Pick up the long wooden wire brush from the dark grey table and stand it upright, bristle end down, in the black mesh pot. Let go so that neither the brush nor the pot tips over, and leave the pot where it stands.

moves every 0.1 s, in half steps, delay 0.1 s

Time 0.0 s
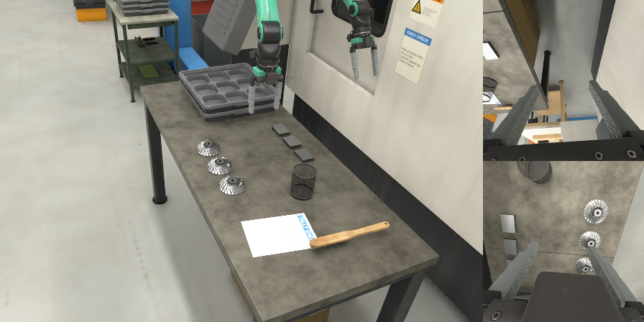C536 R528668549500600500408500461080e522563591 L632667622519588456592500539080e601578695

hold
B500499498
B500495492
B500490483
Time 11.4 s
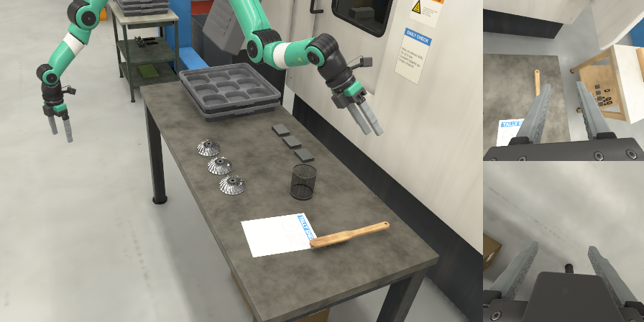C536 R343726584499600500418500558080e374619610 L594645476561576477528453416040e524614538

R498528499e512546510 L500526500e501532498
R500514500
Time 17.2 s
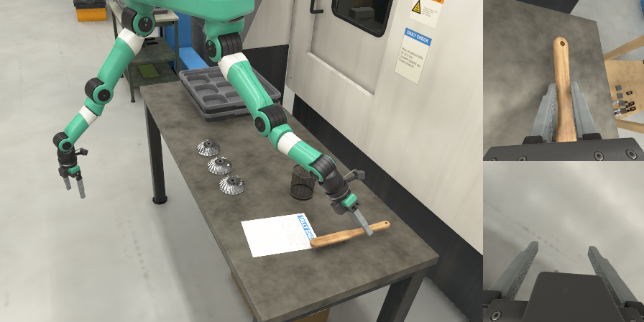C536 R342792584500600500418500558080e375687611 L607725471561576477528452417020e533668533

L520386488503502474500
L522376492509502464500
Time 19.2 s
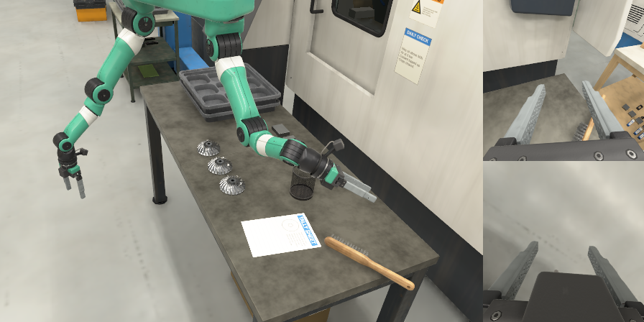C536 R342792584500600500418500558080e375687611 L601692471588542478489474404064e519681535

L430586469531550515500
L430586472533550514500
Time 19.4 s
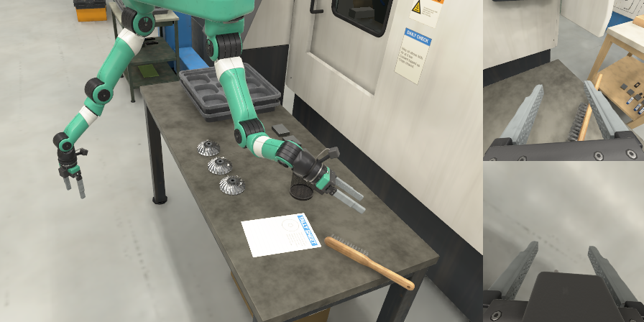C536 R342792584500600500418500558080e375687611 L595700469583548471476482404064e517684538

L432582473530550514500
L436578477528548513500
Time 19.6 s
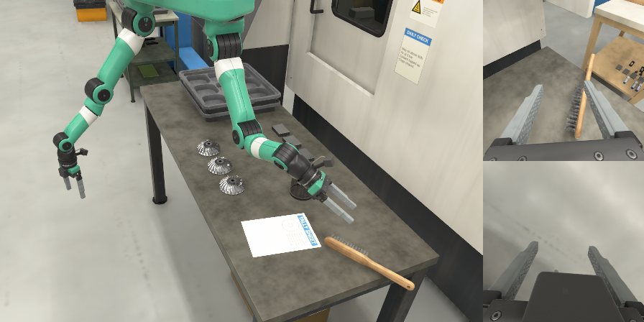C536 R342792584500600500418500558080e375687611 L588709466574556463460492409064e515687542

L447566480522540510500
L457552483518532509500
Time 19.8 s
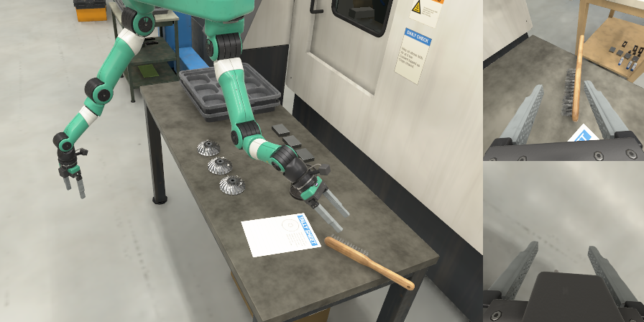C536 R342792584500600500418500558080e375687611 L583715464567561458448497414064e514689543

L470534489511522506500
hold
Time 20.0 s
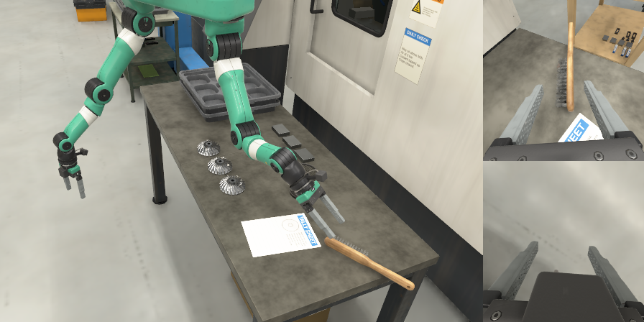C536 R342792584500600500418500558080e375687611 L580718463563564456443499418064e514689543

hold
hold
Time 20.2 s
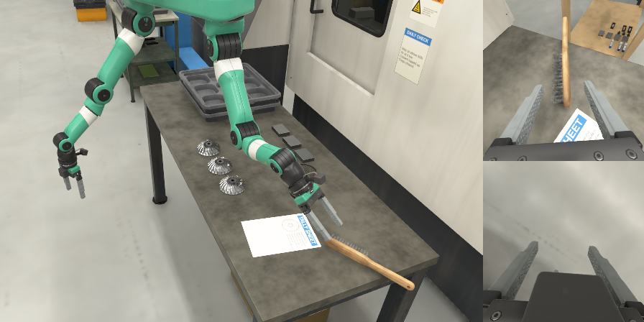C536 R342792584500600500418500558080e375687611 L579719463561565455441500420064e514689544

hold
L516514493502502501500
L533530485503506500500
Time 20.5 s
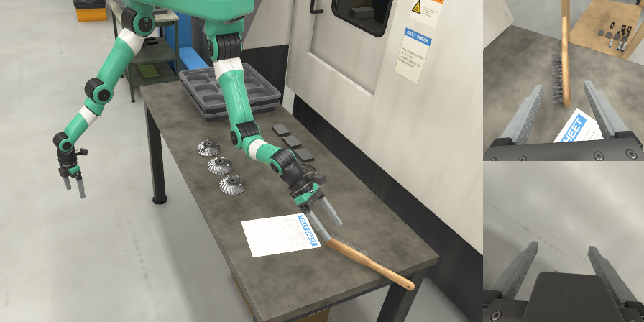C536 R342792584500600500418500558080e375687611 L579719463561565454440500420064e514689544

L546544475
L548546469
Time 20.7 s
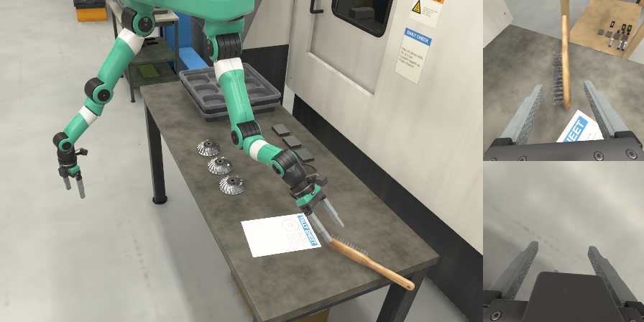C536 R342792584500600500418500558080e375687611 L581721462560565454440500420064e516688543

L541542471
L532534477
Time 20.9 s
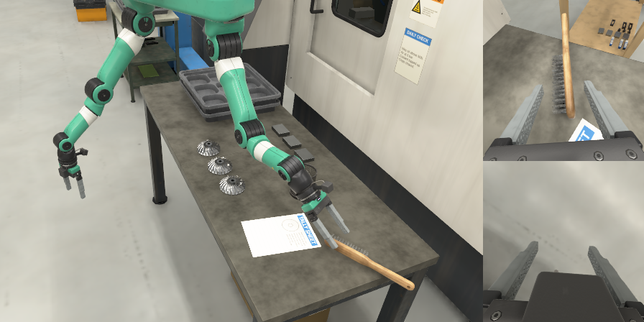C536 R342792584500600500418500558080e375687611 L585725459560565454438501421064e518685541

L521524484
L514516489
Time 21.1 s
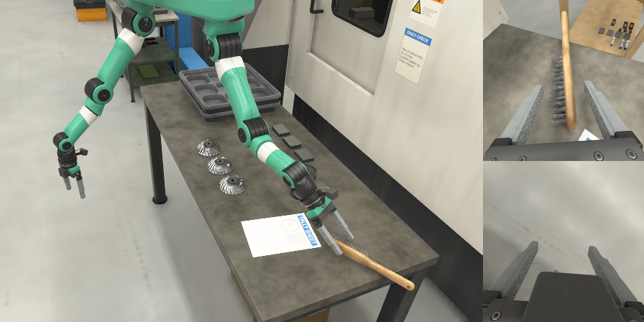C536 R342792584500600500418500558080e375687611 L589729457560565454438501421064e521681537

hold
L504504495
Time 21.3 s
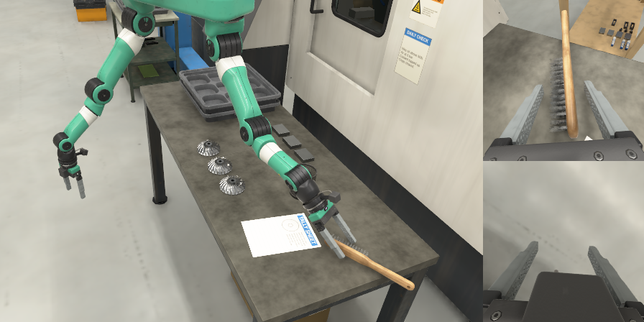C536 R342792584500600500418500558080e375687611 L590730456560565454438501421064e522680536

hold
hold
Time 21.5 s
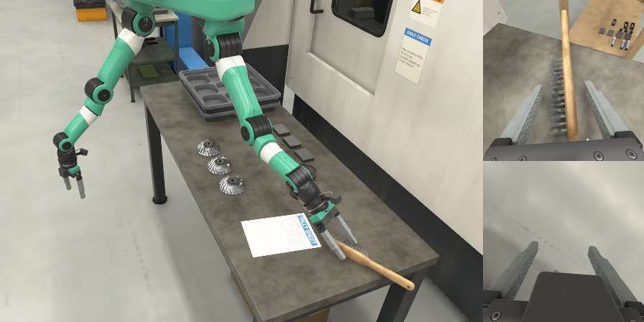C536 R342792584500600500418500558080e375687611 L590730456560565454438501421064e522679536

L500500500
hold
L500500500500502500460
L500500500500502500460
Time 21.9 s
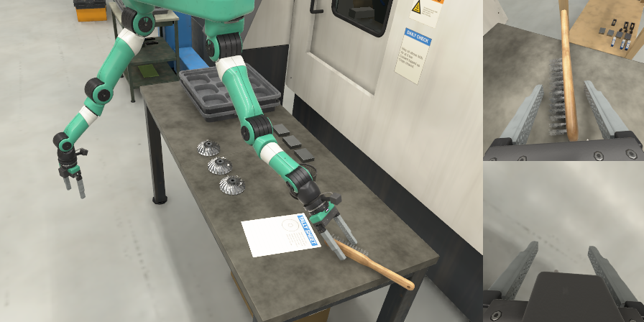C536 R342792584500600500418500558080e375687611 L590730455560565454438501421064e523679536

L500500500500500500460
L500500500500500500460
